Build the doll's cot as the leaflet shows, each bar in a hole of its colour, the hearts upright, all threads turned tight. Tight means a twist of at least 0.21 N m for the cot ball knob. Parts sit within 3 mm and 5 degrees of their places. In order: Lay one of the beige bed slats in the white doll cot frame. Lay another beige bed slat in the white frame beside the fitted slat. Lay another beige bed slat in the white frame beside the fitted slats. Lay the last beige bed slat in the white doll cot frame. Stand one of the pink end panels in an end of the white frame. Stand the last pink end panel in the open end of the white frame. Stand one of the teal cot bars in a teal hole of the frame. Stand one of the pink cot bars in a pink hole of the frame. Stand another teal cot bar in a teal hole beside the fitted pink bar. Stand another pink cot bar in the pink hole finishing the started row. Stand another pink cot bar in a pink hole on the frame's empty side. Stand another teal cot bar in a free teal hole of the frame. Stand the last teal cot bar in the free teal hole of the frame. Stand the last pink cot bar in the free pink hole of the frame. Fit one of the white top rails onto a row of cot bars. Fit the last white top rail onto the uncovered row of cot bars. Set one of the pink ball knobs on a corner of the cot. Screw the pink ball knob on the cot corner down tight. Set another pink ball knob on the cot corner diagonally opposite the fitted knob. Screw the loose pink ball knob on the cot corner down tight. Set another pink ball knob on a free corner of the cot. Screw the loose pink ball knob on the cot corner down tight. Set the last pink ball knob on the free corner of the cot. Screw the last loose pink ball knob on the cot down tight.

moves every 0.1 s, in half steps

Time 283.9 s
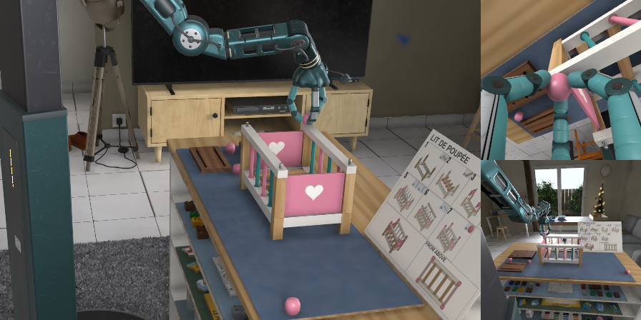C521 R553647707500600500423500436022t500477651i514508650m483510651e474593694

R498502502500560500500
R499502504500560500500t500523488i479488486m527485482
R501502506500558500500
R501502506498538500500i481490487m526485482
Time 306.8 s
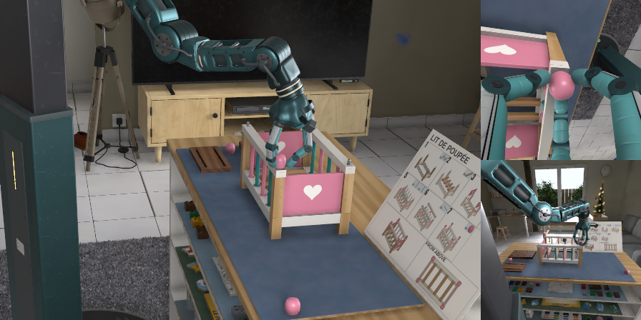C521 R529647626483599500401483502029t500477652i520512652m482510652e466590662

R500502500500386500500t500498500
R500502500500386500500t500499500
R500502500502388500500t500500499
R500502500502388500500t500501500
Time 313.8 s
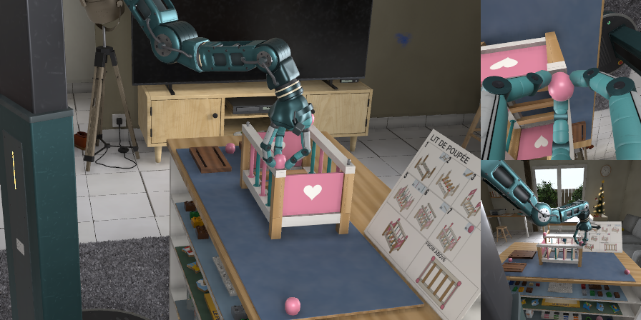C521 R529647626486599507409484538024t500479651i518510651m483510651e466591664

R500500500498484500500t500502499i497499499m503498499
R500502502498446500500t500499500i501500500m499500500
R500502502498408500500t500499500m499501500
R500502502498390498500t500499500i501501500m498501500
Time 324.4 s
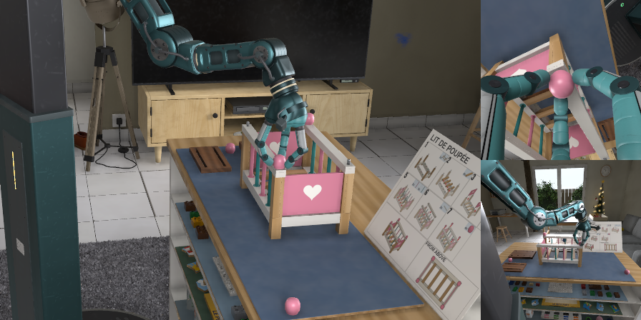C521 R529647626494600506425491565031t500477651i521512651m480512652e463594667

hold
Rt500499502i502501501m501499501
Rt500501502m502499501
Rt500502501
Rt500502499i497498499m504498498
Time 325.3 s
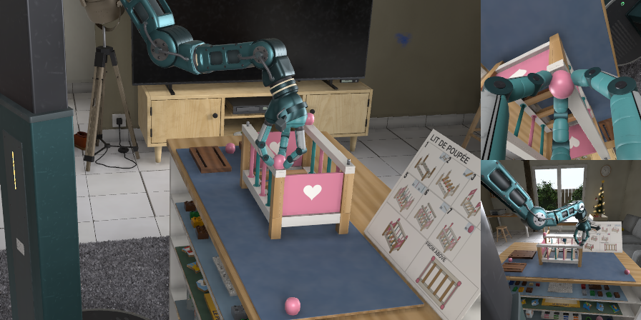C521 R529647626494600507426491567024t500480651i519511651m484509651e463595667

R497502497502536500500
R497502497502558500500t500518491i477487487m522487486
R497502497502576500500t500519491i476486486m523486485
R496502499504586499500t500521489i474485483m526485482
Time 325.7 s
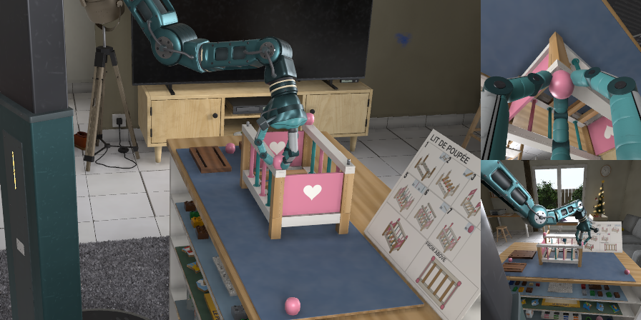C521 R530647626498600510457491590024t500480651i519511651m484509651e465593668

R496502499504586499500
R496502499502586500500i474485484
R496502501502586500500m525485483
R496502501504586499500i474485483m526484482
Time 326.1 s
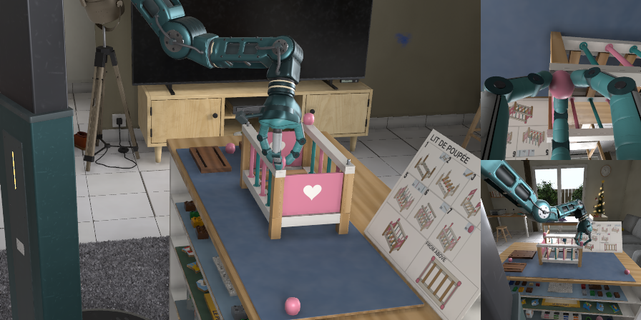C521 R529647625507599510528489595023t500480651i519511651m484509651e471589667

R497502503504586499500
R497502503503586497500
R497502503503584497500
R497502505506584499500i473484483m526484482
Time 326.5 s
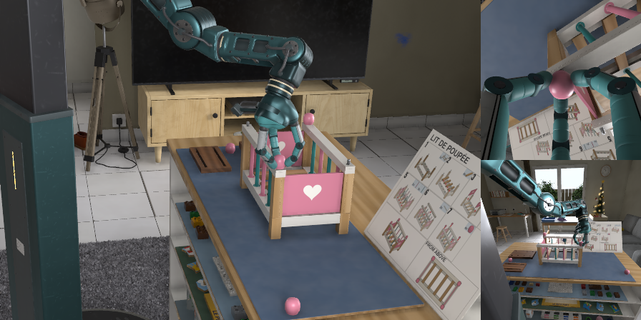C521 R529647625514599505579486560023t500480651i519511651m484509652e476582664

R497502505506586499500
R499502506503586497500t500521489m527484481
R499502506503586497500
R499502506505586497500
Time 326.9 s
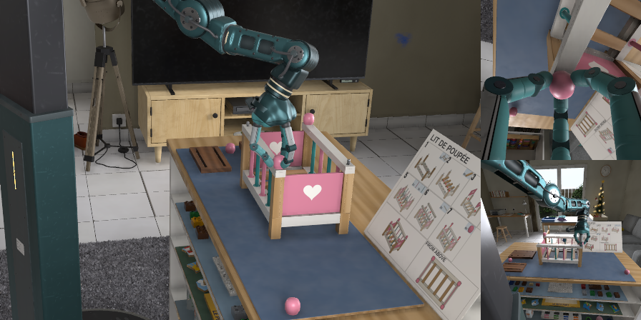C521 R529647625516599497599484499023t500480651i519511651m484509652e481574659

R501502506505586497500
R503502505505584497500
R503502505505584495500
R505502505503586495500
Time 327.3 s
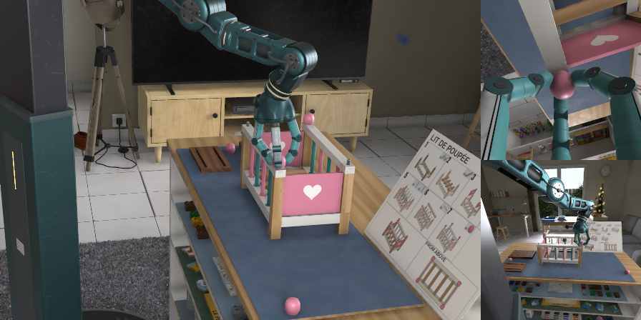C521 R528647625513599490578484440023t500481651i519511652m484509652e481570655

R505502505503586495500t500520490i472484482m527483481
R507502505503586495500
R507502505503586495500
R507502503503586495500
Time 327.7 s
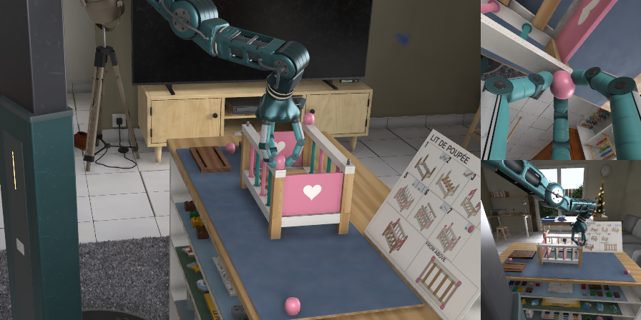C521 R528647626505599485526484405023t500481651i519511652m484509652e477574654

R507502503503586495500t500519490m526484481
R508502500503586493500
R508502500503586493500t500518491m526484482
R508502498501584496500
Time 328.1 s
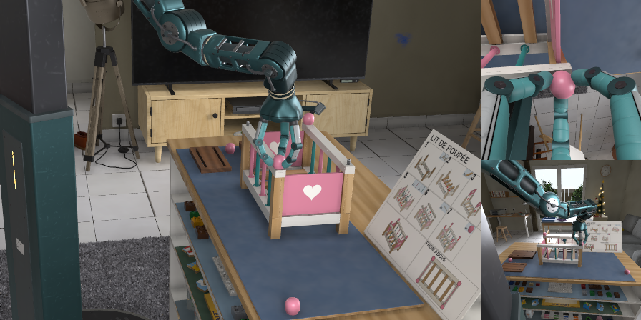C521 R528647626499599486470486405023t500481651i519511652m484509651e471582656

R508502498501586496500
R508502498501586496500
R505502497501586496500
R505502497502586498500
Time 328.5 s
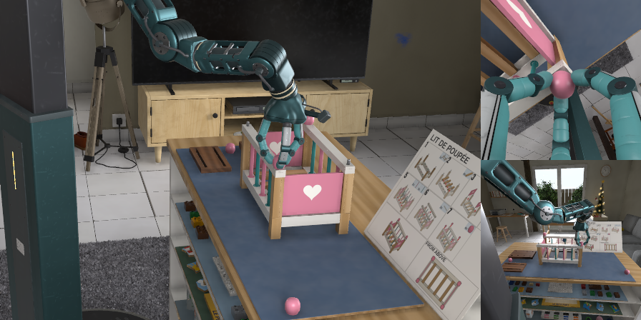C521 R529647626492599492415489449023t500481651i519511652m484509651e466589660

R505502497502586498500
R503502495502586498500
R503502495500586498500
R501502496500586498500m525485483
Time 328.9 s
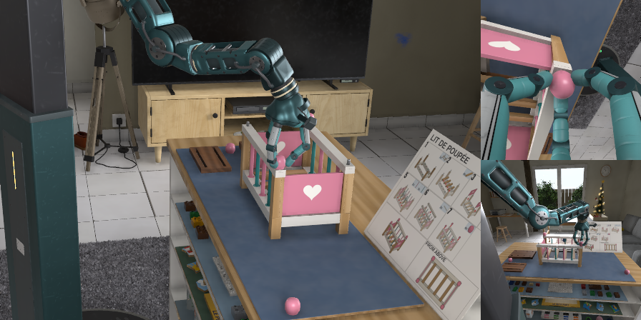C521 R529647626490599500401490510023t500480651i519511652m484509651e463593664

R501502496502580498500
R501502496502550498500
hold
hold
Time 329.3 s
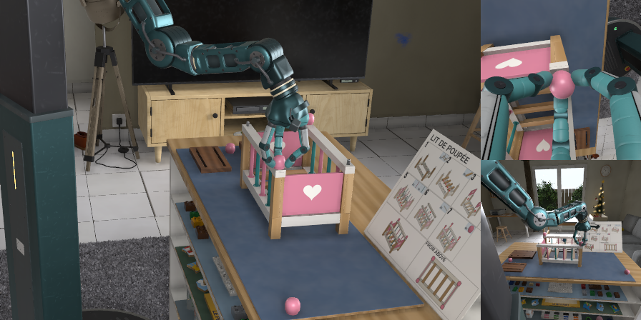C521 R529647626492600503408491539023t500480651i519511652m485509651e462595666

R500502498498500500500
hold
Rt500518491i473485482m524485484
Rt500513494i479488488m519489489
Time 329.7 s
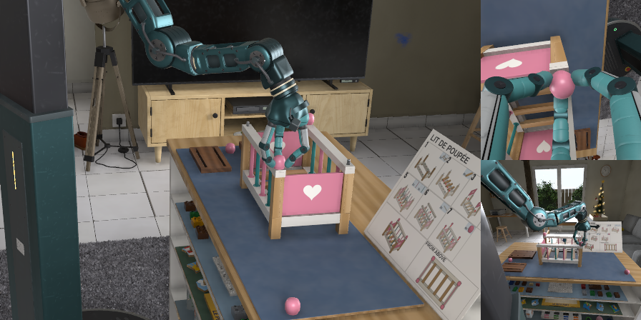C521 R529647626492600502409492540023t500480651i519511652m484509651e462595666

R499502496500494500500t500505498i492496497m507496497
R500502498500484500500t500499500i501500500m499500500
R500504498500452502500t500499500
R500504498500420502500t500498500i501501500m499500500
